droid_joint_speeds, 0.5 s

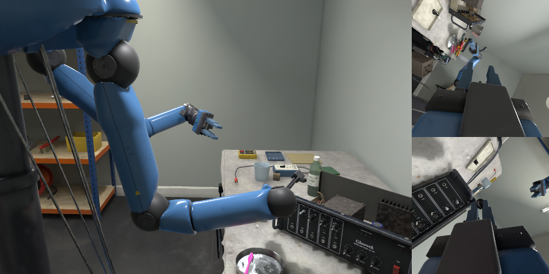R joints 46 4 99 65 -93 132, 497 -356 920, 68 61 -42, -43 79 44, 13. L joints 0 36 62 82 -101 24, 606 3 1038, -17 -97 -17, 27 -21 94, 34. Torso joints 673. Base. Camera -277 -909 1393, 65 71 -28, 74 -67 0

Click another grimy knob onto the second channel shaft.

[0.16, -0.14, -0.15, 0.23, 0.38, 0.21, 1.00, 0.00, 0.00, 0.00, 0.00, 0.00, 0.00, 0.64, 0.000, 0.000, 0.000, 0.000]
